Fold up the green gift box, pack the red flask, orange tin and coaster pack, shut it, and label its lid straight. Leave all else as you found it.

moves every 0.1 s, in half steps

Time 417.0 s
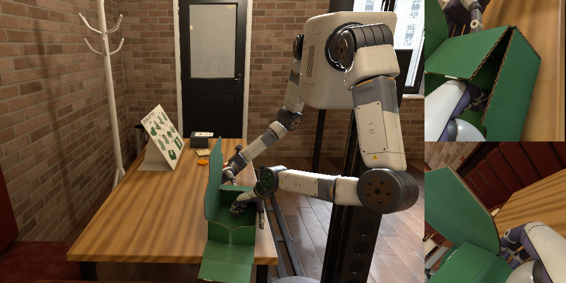C519 R512636500519523404403492479051t512515624i520581625m504580625r487576621l473576609e587582570 L533649465497599489563493422096t515508623i521392623m503401625r488394622l471396602e595576387

Li500503501m506481499
Lm506480499
Lt500499500m506480499
Lm506479499
Lt501500500m506479498
Lm506478498
hold
Lm506478498
Lm506477497
Lt499500500
Lm506477497
Lm506476497
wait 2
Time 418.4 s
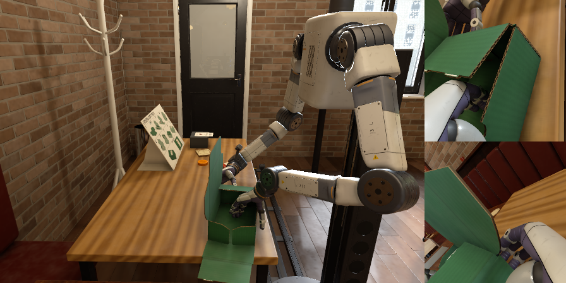C519 R512636500519523404403492479051t512515624i520581625m504580625r487576621l473576609e587582570 L533649465497599489563493423096t516508623i521394624m504398624r488394622l471396602e595576387

Lm506476496
hold
R503504480
R500504483
L511542496493496480500
R502502484 L512542497499488477500i499500500
L513544500505484476500t499502500m505478497
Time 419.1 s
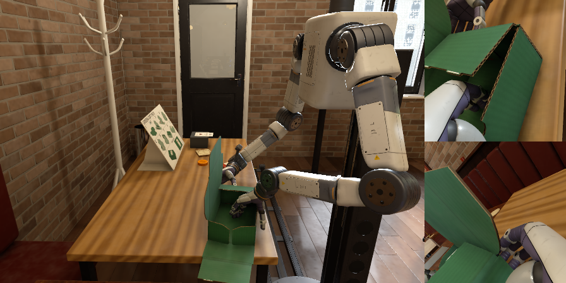C519 R512636500519523404403492479051t512515624i521581625m504580625r487576621l473576609e587582570 L533650465500600492567494426096t516508623i521394624m505396623r488394622l471396602e596576387

L513544500506484475500t500503500i499501500m505480498
L513540500506484475500t500503500m503484500
L511538498505482474500t500502500m502490501
L510538500506482472500i501501500m502497502
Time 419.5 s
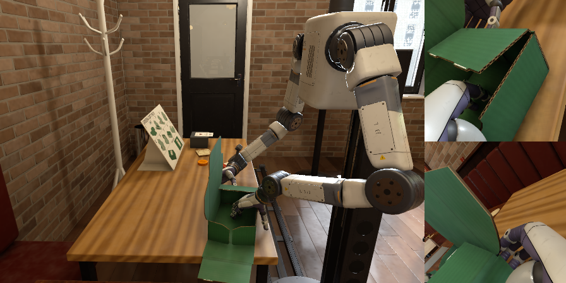C519 R512636500519523404403492479051t512515624i521581625m504580625r487576621l473576609e587582570 L535651466506600505575499434096t515512623i520394624m509377622r489392620l471396602e600576388

L512536501507482470500m501505503r499502501
L512536501508482469500i501502500m500508503r498503502
L513536500509482467500i500500501m499510503
L513536500504488471500m498512504r497506504
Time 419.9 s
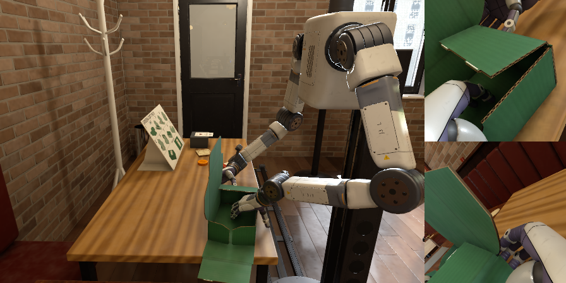C519 R512636500519522404403492479051t512515624i521581625m504580625r487576621l473576609e588582570 L535650468512597519584500446096t515512623i521396624m511379623r490387618l471396602e603576389

Li500499500m496514504r496508504
Li500499500m495516504r496510505
L512538494492502477500m495518504r496512505
Lm495519504r495513505
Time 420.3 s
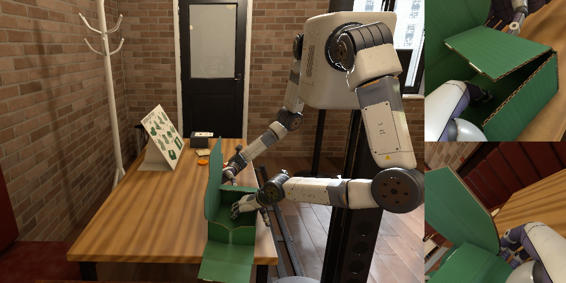C519 R512636499519522404403492479051t512515624i521581625m504580625r487576621l473576609e588582570 L535650468513597521585500448096t515512623i521394624m510383623r490387619l471396602e603576389

Lm494520504r495514505
Lm494521503r495515505
R499502484 L516542492492502474500m494522503r495515505
R499502482498502499500 L516544492491502468500m494522503r495515505
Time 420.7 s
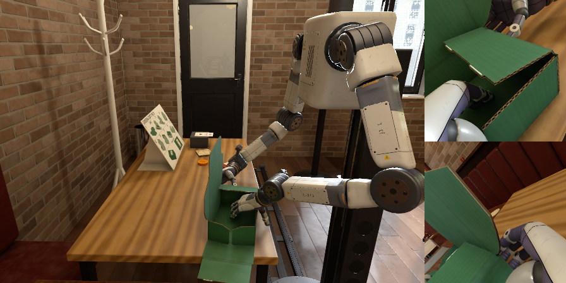C519 R512637499519522404403492479051t512515624i521581625m504580625r487576621l473576609e588582570 L535650469513597521585500448096t515512623i521394624m507389624r488390621l471396602e603576389

R495502479t503499501i501500500m500502500r500503500l499503500 L516546492m494521503r496515505
R491502478m500501500r500504500l499505500 Lm494520503r496515504
R489502477t503487501i500512500m500512500r500516500l500514499 Lr497514504
R491502476501504498500t503492500i500507500m500506500r500506500l500513499
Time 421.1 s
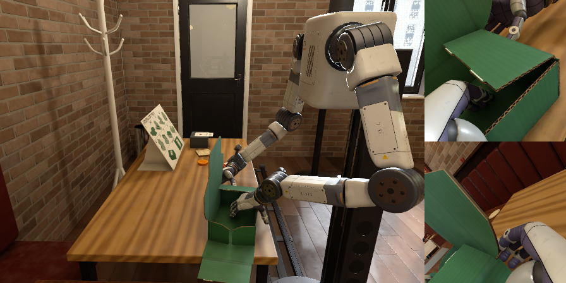C519 R511636499519522404403492479059t512510624i521583626m504584625r487582622l472583609e586582569 L534649470514597521585500448096t515512623i521394624m503394625r486393622l471396602e602577390

R492502477t504488500i500512500m500511500r500514500l500512498
Rt505488500i500509500m500509500r500511500l500509497 Lr499513503
R497504483498502499500t506488500 Lm497516502
Lr499512503
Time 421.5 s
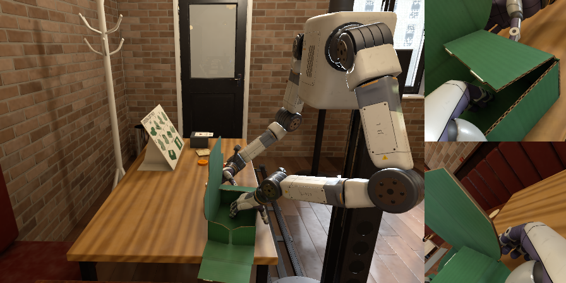C519 R510636497519523404403492479089t513493624i521597626m504596625r487597622l472597606e586582568 L534649470514597521585500448096t515512623i521394624m503394625r486394622l471396602e602577390

Rt505498500
Rt505501500 Lt499500500m497516503r499512503
R497502490t505502500
R496502489t505503500 Lr500512503
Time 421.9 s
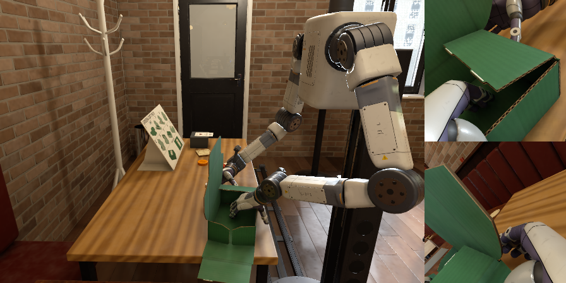C519 R510636497519522404403492479092t514490623i521598626m504597625r487598622l472598606e586583568 L534649470514597521585500448096t515513623i521394624m504394625r486394622l471396602e602577390

R495502486t505505501 Lm497515503
R497502490500514497500t505506502 Lt499499500
R501502496499528494500t505507502 Lr500511503
R507504500500538493500t505509502
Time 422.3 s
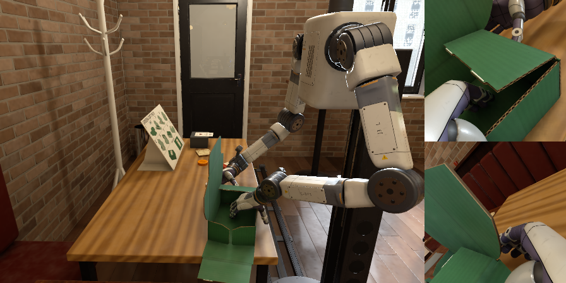C519 R510637498511523403401493487093t514489623i521598626m504597625r487598622l472598606e590583568 L534649470514597521585499448096t515512623i521394624m504395625r487394622l471396602e602577390

R507504500500540493500t505510502 L524552485
R507502500499542492500t505510502e575502469 Lt499499500m496514503
R505502496499542492500t506510502
R505504496500542493500t506511502 Lr501511503
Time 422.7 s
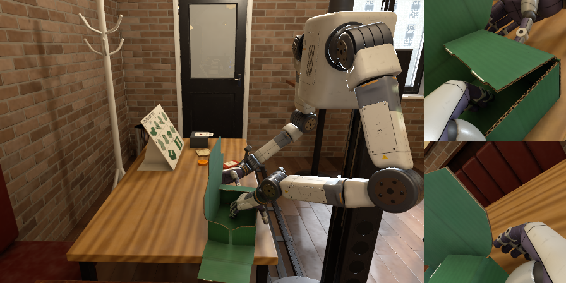C519 R511637502487523404401498513090t513492623i521598626m504597625r487598622l472598606e605583564 L534649470514597521585499448096t515511623i521394624m504394625r487394622l471396602e602577390

R505504494500542493500t506512502i500498500m500498500r500498500l500499501 Lt500499500
R504502491499538494500t503509502m500499500 Lr501510503
R504500485501532498500t502515502i500495501m500497500r500495500l500497501 Lm496513504
R501500481502528501500t502523502i500491501m500495500
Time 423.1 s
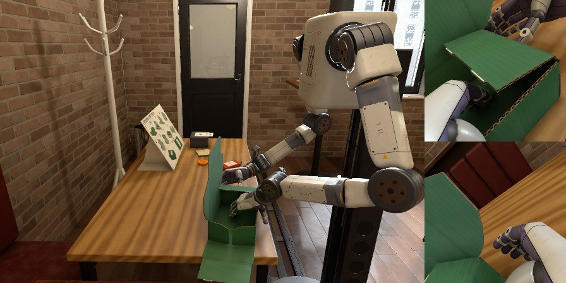C519 R513637505467525409406501534086t512494624i521595626m504596625r487596622l472596606e617582555 L534649470514597522585499448096t515510623i521394624m504394625r487393622l471396602e602577390

R502502477502524501500t503533501i499487501m500492500r500496500l500497501 Lt500499500
R501502476502524501500t503532500i499488500m500493500r500497500l500497501 Lr502511502
R497502478503526502500t504533497i500489499m500493499r500496500l500496502 Lt500501500
R496500482502524504500t506520496i500492498m500492499r500496500 Lt500503500r501510502
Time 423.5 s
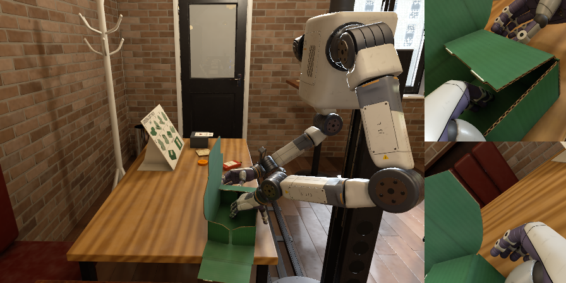C519 R516638504456527414411499546045t511524624i520580626m504587625r487591622l472592608e624581544 L534649469514597522585499448096t515509623i521394624m504394625r488395622l471396602e602577389

R500498487500522503500t504487500i501502499m500495500r500492500l500495501e520492433
R503498492505518506500t504473502i500508500m500500501r500496500l500498500e517492450 Lt500502500r499508502
R503494492513510512500t504473503i500502500m500497501r500492500l500496500e510492463
R504494485518504516500t504471502i500501500m500499500r500498500l500497500e505494469 Lr499507502
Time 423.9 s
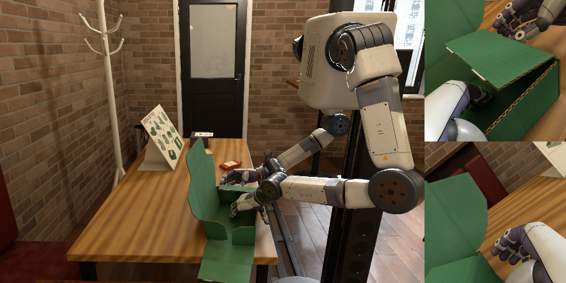C519 R516637504445528421417491555044t513523623i521582625m504583625r487584622l472588609e627579535 L534649469514597522585500448096t515514623i521394624m504393625r488395622l471396602e602577389

R503494480520502517500i500497500m500496500r500496500l500496500e503496475 Lt500499500
R504494478520502517500t505474501l500496500e504496478 Lt499498500
R505494476520502517500t506474500e503496480 Lr499506502
R502498477513502512500t507473500e500498483 Lt500499500
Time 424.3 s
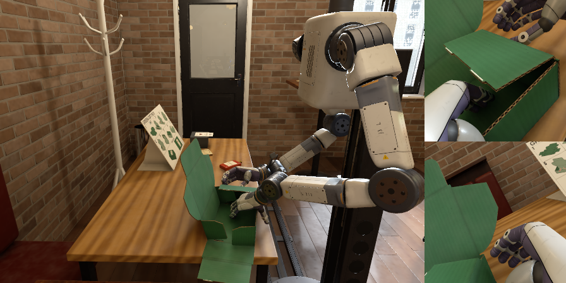C519 R518635504440532427420473554045t512519624i521580625m504579625r488580622l472582609e628578532 L534649470514597522586500448096t516512623i521394624m503394625r488395622l471396602e602577390

Rt508473499 Lr499505502
Rt509474499 Lm497514504r499505501
R497504478t509474499
Rt510475499 Lt499500500r499504501
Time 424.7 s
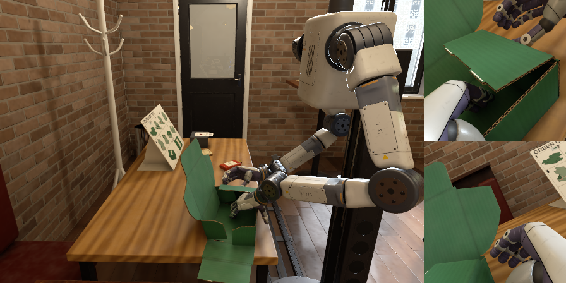C519 R518634505439533428421469553048t512516624i521580625m504579625r488580622l472582609e628578532 L534649469514597522585499448096t517512623i521394624m503394625r488395622l471396602e602577389

R497504478498500499500t510473498i500499500r500499500l500499500 Lm498514504
R498502476505498506500t505490501 Lt498500500r499503501
R500500473515496516500t503494501m500499500r500499500e491504496 Lm498513504r499502501
R501498471521494523500t503491501e489506502
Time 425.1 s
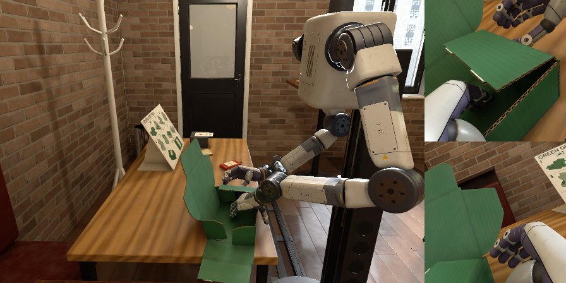C519 R519634504438533429422461550044t512519623i521579625m504579625r488579622l472581609e628578532 L534649469514597522585499448096t515512623i521394624m504394625r488395622l471396602e602577389

R498496476522496524500t503498501i500494500m500496500r500499500l500499500e485508506 Lr498502501
R495498479524496525500t504505500i500491499m500495499e484508508 Lr498502501
R497498480524496525500t505494501i500499500m500499500r500499500l500498500e482510511 Lt501500500r498502501
R495496484523496527500t506491502r500499500e479510515
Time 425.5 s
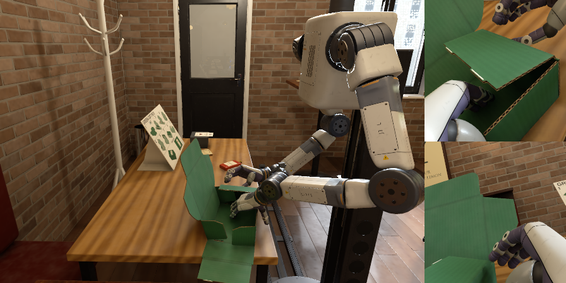C519 R520633502434534433430440538034t511524623i521572625m504575625r488578622l472580609e626579535 L534649469514596522585499448096t515512623i521394624m504393625r488394622l471396602e602577389

R494496485523494527500t507489502e479510512 Lr498501501
R495498484524492525500t509489502e480510510 Lm497515504r497501501
R496500482523488522500t509489502r500499500e480508507
R496500482522484521500t510488502i500501500m500501500r500500499l500501500e480508510
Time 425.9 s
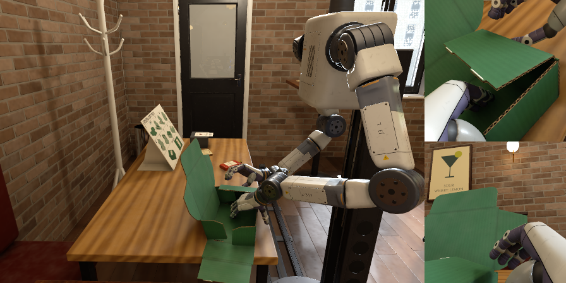C519 R521631501432534435441422522040t511521624i521576625m504576625r488578622l472579609e623581539 L534649469514596522585499448096t515512623i521394624m504392625r488394622l471396602e602577389

R496500482523482519500t511487502r500499500l501500500 Lm498516504
R497502480523480519500t511486501r500501500l500501500
R495502479523480519500t512487501 Lr497500500
R495504479523480519500t512488500i500501500m500501500l500501500
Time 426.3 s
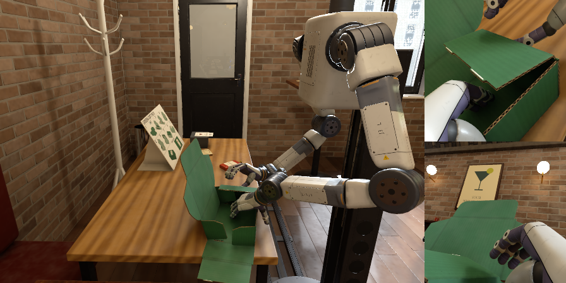C519 R521631500435535433452412500047t512515625i521577625m504577625r488578622l472580609e620582544 L534649469514597522585499448096t515512623i521394624m504393625r488394622l471396602e602577389

R497502480521482518500t512490500 Lr496500500
R496502482515486514500t513493500 Lm498517504
Rt512496500
Rt511499500 Lr496499500
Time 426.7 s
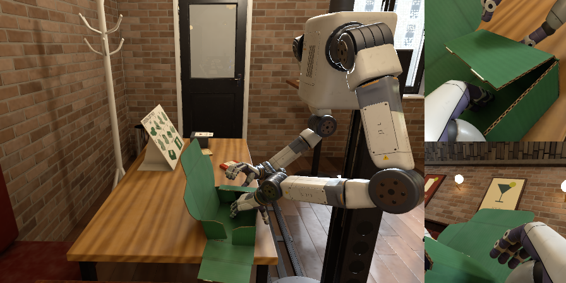C519 R522630499438537431462409485054t515509625i521578625m504578625r488578622l472581609e617583547 L534649469514596522585499448096t515512623i521394624m504393625r488394622l471396602e602577389

Rt511501500
Rt511502500
Rt511504500
R495504486t511505500 Lm498517504r495498500
R495504484t510502500
R493504482501492498500t503506500i500497500m500499500
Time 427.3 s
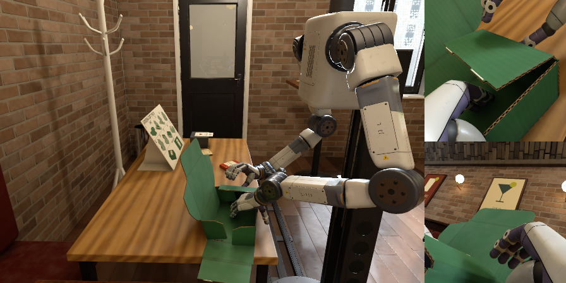C519 R522630498438538431462409484053t514510624i521578625m504578625r488578622l472581609e617583547 L534649469514596522585499448096t515512623i521394624m503393625r488394622l471396602e602577389

R493504480507480500500t502514499i500494499m500497499r500501500
R490502480512474501500t502514499 Lm499518504r495498499
R487502483513472502500t503504500i500503500m500501500e467502545
R485500484513472502500t504504501e461502546 Lr496498500
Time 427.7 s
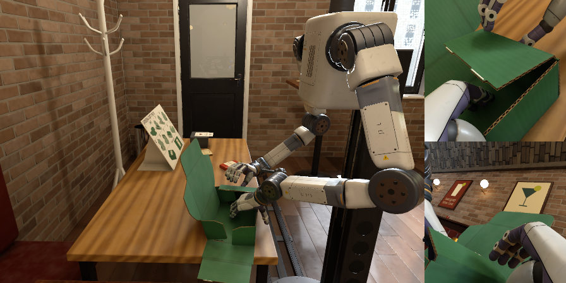C519 R522631497451545426467411467049t512512624i521575625m504577625r488579622l472581609e613583555 L534649469514596522585499448096t515512623i521394624m504393625r485392621l471396602e602577389

R485500484512472501500t505504501i500506501m500503501l500501500e459502542
R487502483513472500500e458500536 Lm498518504r498500501
R487504483514472501500t505507500r500501500l500501500e455500534 Lr499500500
R487502483513472502500t506507500m500501500e453498530 Lm498519504r499501500
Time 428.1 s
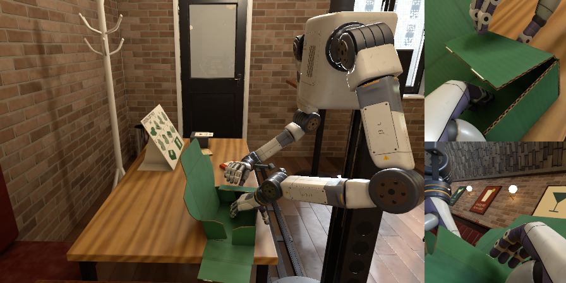C519 R522631495466554423476416452052t514511624i521579626m504579626r488579622l472581609e606582565 L534649469514597522585499448096t515512623i521394624m504393625r486392621l471396602e602577389

R490502483513472502500t505508500e451498529 Lm498519504r500501500
R492502484509478502500 Lm498519504
Rt504509500 Lr500501501
Rt503510500 Lr500501501
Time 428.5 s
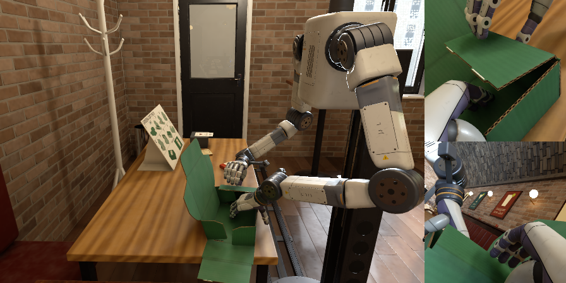C519 R522631495474559423483419444053t516511625i521579626m504579626r488580622l472582609e599582570 L534649469514597522586499448096t516512623i521394624m505393625r486392621l471396602e602577389

hold
R494504488498500499500t502511500 Lt499500500m497519504r500502501
Rt502512500
Rt502512499 Lr501502501
Rt502512499 Lr501503501
Rt502512499 Lt500499500m496520504
Rt502512499
Rt502513499 Lt500497500r501503501
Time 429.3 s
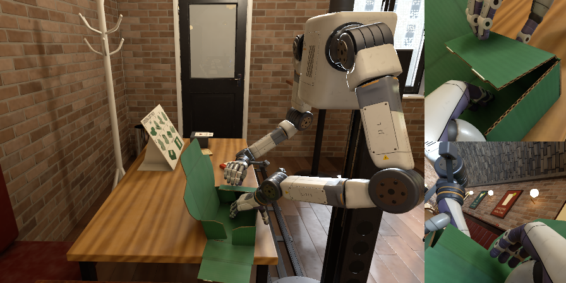C519 R522631495474559424483420443051t516513624i521579626m504579626r488580622l472582609e599582570 L534649469514597522586499448096t515508623i521394624m505393625r487392621l471396602e602577389

Lt500496500
Lt500496501
Rt502513499 Lm495520504r502504501
Rt502514499 Lt500499501
hold
Rt501514499 Lr501503501
hold
Rt501514499 Lm496519505
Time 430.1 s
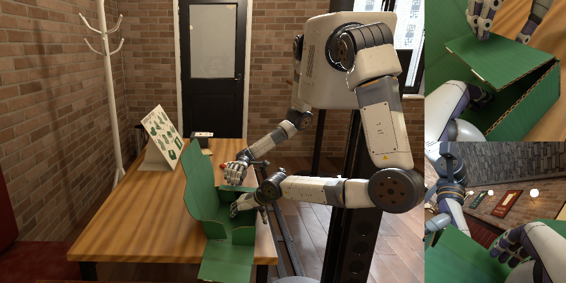C519 R522631495474559424483420443051t515513624i521579626m504579626r488580622l472582609e599582570 L534649469514596522585499448096t516507624i521394624m504394625r489394622l471396602e602577389

hold
R492500487t501515499 Lt500500499r500502501
hold
Rt502515498 Lt501500500
Lt500501500r499501501
Rt502515498
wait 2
Rt502515498 Lr498501500
hold
Lr498500499
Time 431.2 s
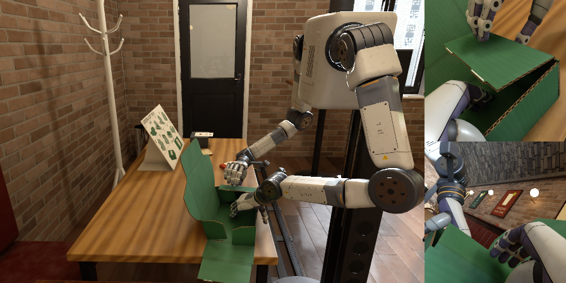C519 R522632495474559424483420443050t515514624i521579626m504579626r488580622l472582609e599582570 L534649469514596523585500448096t516508623i521394624m503394625r488394622l471396602e602577389

Lt499503500m497519504
Lt499504500m498519505
Rt502516499
hold
Rt502515499i500501500r500501500l500501500
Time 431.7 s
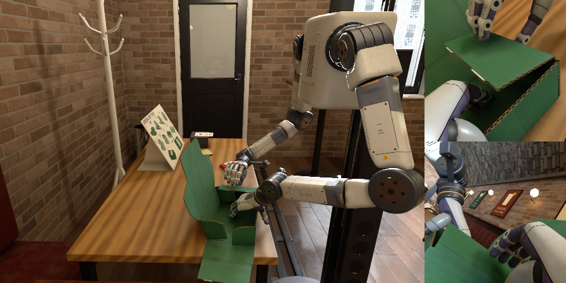C519 R522632495474559424483420443050t515514625i521579626m504579626r488580622l472582609e599582570 L534649469514596522585500448096t515513623i521394624m504393625r487394621l471396602e602577389

R493498490491508498500 Lr501499500
R495498496484520498500m500501500l500501500
R499498502477530498500
R499498504477532498500t502514498i500501500m500502500r500501500l500501500
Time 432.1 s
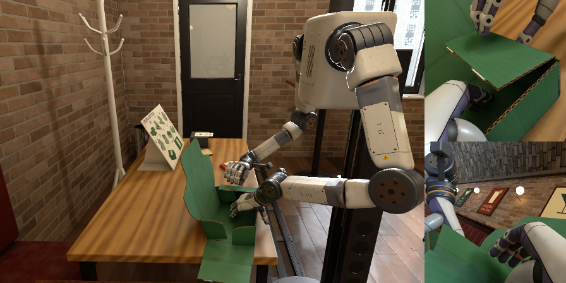C519 R522631496465553423476415452050t514515625i521580626m504580626r487581622l472582609e605582566 L534649469514596523586500448096t515512623i521394624m504393625r487393621l471396602e602577389

R498496506477532498500t502512498m500501500 Lm497520504
R498498509478534496500t503511498
R497500510478534496500t503507499i500501500m500501500r500501500l500501500 L522552491490500473500
R499500512480532497500t503504500i500500499m500499500r500499500l501500500 L524554491493494472500
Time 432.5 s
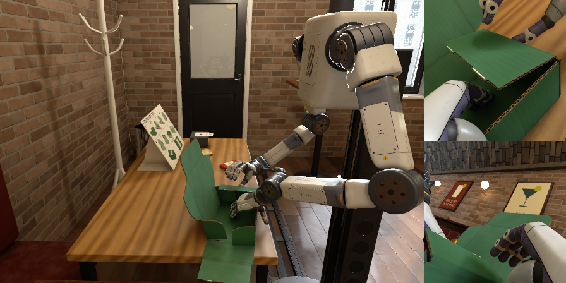C519 R523630499448543426466410472042t515523623i521581626m504581626r487581621l472583609e614583555 L534649469514596523586500449096t515512623i521394624m504394625r488393621l471396602e602577389

R498500513479530495500t502497501i500501500m500501500r500501500l500501500e528498459 L528554493495490474500
R496502512477526488500i500499500m500499500r500499500l500499500 L529552494495488474500
R493504512476522482500t501492501i500502501m500502500r500502500l500502500 L528552496496488472500r499502501
R490504510474518478500t501494500i500499500m500499500r500499500l500499500 L525552496496488472500m495521504
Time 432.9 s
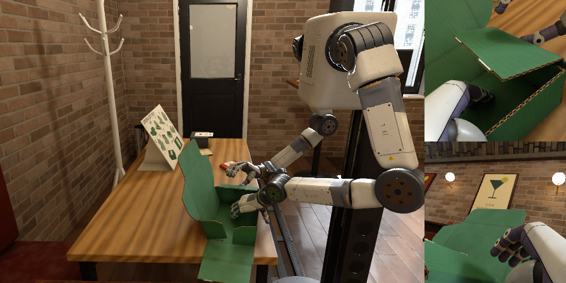C519 R522630502437536431456411494046t516520624i521581626m504581626r487581622l472584609e620582548 L535649470512595529590501457096t515512623i521394624m506392625r488391621l471396602e607577392

R490504510475516477500t501490500i500502500m500502500r500503500l500502500 L527552497496488472500
R490506510475516477500t500493500i500500499m500501500r500501500l500499500 L527552497496488472500r498505502
R490504510475518477500t500491500i500503500m500503500r500503500l500503500 L525550496494492471500t500499500m494521504r498506502
R490504510475518477500i500501500m500501500r500501500l500501500e519492461 Lm493522504r498508502
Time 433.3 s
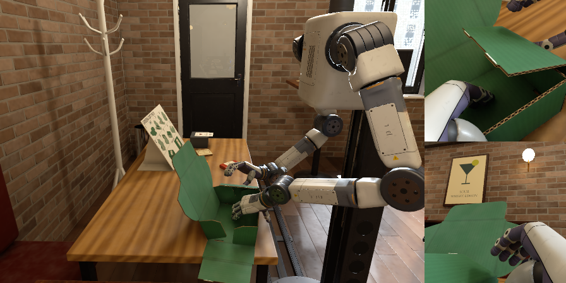C519 R521630504435534432442420516057t516511624i521582625m504583625r487583622l472585609e623581542 L536649471511593534594502465096t515512623i521394624m506393625r489388620l471396602e611577394

R490506510475516477500t500493500i500503500m500502500r500502500l500502500e516492465 L522550494490500473500
R486506509475512477500t501495500m500502500r500502500l500502500e511494478 Lr498510503
R483510510476508475500t501496500i500502500m500503500r500502500l501501500 Lt500499500m492521504r498510503
R481512509475506474500t501497500i500502500m500503500r500503500 Lt501499500r497511503
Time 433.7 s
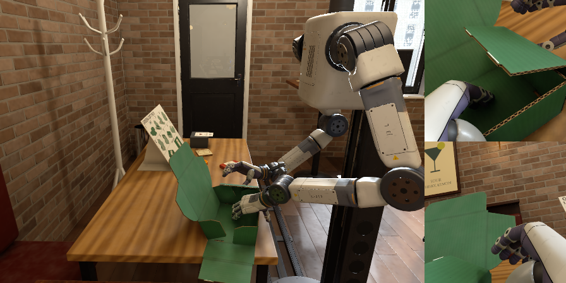C519 R519631506434533432432436535066t515504624i521585625m504585625r487586622l472588609e625580538 L535649471511593534594502465096t515511623i521394624m506394625r488390620l471396602e611577395

R480512507475506474500r500502500l500501500 Lt501498500
R480510507475506474500i500502500m500502500r500502500l500503500 Lm492519503r498511503
R480510507475506474500i500502500 Lm492518503r498511503
R478512509475506474500i500502500m500502500r500502500l500502500e499500502 Lt501498500m492516503r499512503
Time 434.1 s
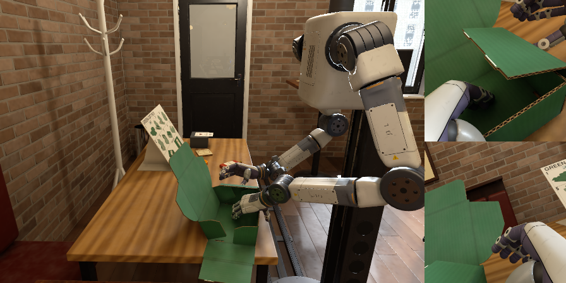C519 R516633508438532428423458548071t514502624i521587625m504588625r487588622l473590609e626580539 L535649472511593534594502465096t515509623i521394624m505398626r487391621l471396602e611577395

R475512507476498475500t502501500e490506517 Lm491515503
R469512505478486476500i500502500r500502500l500501500e476510542 Lm491514503r499513504
R466514502481478479500m500501500e462514564 Lm491513503
R465514504481476479500m500501500l500502499e453512570 Lm491512503r499514504
